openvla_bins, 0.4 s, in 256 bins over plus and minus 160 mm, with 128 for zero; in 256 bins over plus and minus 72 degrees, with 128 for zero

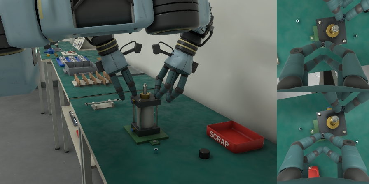R 73 10 770, -40 90 18, -22 -28 93, 4, tips 18 -10 130, 19 10 131, -19 5 128, -19 -5 128. L -32 4 791, 36 87 35, 21 29 -93, 4, tips 18 10 130, 19 -10 130, -19 -5 128, -19 5 127. Base. Camera 359, -1 -96 -29

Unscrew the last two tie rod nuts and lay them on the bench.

127 127 131 128 107 122 0 128 118 133 128 143 138 128 139 135 128 117 135 129 129 125 128 107 121 0 128 139 134 128 112 139 128 115 137 128 141 137 128 128 128
